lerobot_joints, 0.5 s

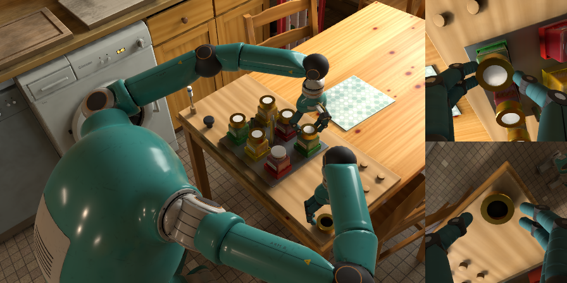R joints 71 97 -35 123 96 -88 -93, 425 -332 802, 0 1 -100, -79 62 0, 65, tips 0 -42 145, 12 41 147, -12 41 146. L joints 137 16 -92 45 -68 88 -144, 586 -101 859, 0 1 -100, -94 35 1, 46, tips 0 31 145, 12 -32 146, -12 -31 146. Torso joints 321. Base. Camera -91 -668 1747, 35 60 -73, 79 -60 -11
{"right_j1.pos": 70.6, "right_j2.pos": 96.7, "right_j3.pos": -34.9, "right_j4.pos": 123.5, "right_j5.pos": 96.4, "right_j6.pos": -87.8, "right_j7.pos": -92.7, "right_grip.pos": 52, "right_thumb_x.pos": 0.0, "right_thumb_y.pos": -41.9, "right_thumb_z.pos": 145.3, "right_index_x.pos": 11.5, "right_index_y.pos": 40.5, "right_index_z.pos": 146.7, "right_middle_x.pos": -11.5, "right_middle_y.pos": 40.6, "right_middle_z.pos": 146.5, "left_j1.pos": 136.9, "left_j2.pos": 16.2, "left_j3.pos": -92.2, "left_j4.pos": 44.9, "left_j5.pos": -68.3, "left_j6.pos": 88.1, "left_j7.pos": -144.2, "left_grip.pos": 36, "left_thumb_x.pos": 0.0, "left_thumb_y.pos": 31.3, "left_thumb_z.pos": 145.0, "left_index_x.pos": 11.5, "left_index_y.pos": -31.7, "left_index_z.pos": 146.2, "left_middle_x.pos": -11.5, "left_middle_y.pos": -31.2, "left_middle_z.pos": 146.5, "t1.pos": 321.0, "forward.pos": 0.0, "left.pos": 0.0, "turn_left.pos": 0.0}

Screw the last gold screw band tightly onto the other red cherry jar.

{"right_j1.pos": 69.0, "right_j2.pos": 96.4, "right_j3.pos": -35.6, "right_j4.pos": 123.8, "right_j5.pos": 94.7, "right_j6.pos": -86.1, "right_j7.pos": -92.6, "right_grip.pos": 44, "right_thumb_x.pos": 0.0, "right_thumb_y.pos": -36.9, "right_thumb_z.pos": 145.3, "right_index_x.pos": 11.5, "right_index_y.pos": 35.5, "right_index_z.pos": 146.7, "right_middle_x.pos": -11.5, "right_middle_y.pos": 35.6, "right_middle_z.pos": 146.5, "left_j1.pos": 136.9, "left_j2.pos": 15.8, "left_j3.pos": -92.1, "left_j4.pos": 44.4, "left_j5.pos": -68.2, "left_j6.pos": 88.4, "left_j7.pos": -145.0, "left_grip.pos": 25, "left_thumb_x.pos": 0.0, "left_thumb_y.pos": 32.3, "left_thumb_z.pos": 145.1, "left_index_x.pos": 11.5, "left_index_y.pos": -30.6, "left_index_z.pos": 146.2, "left_middle_x.pos": -11.5, "left_middle_y.pos": -30.2, "left_middle_z.pos": 146.5, "t1.pos": 320.8, "forward.pos": -0.2, "left.pos": 0.1, "turn_left.pos": 0.0}
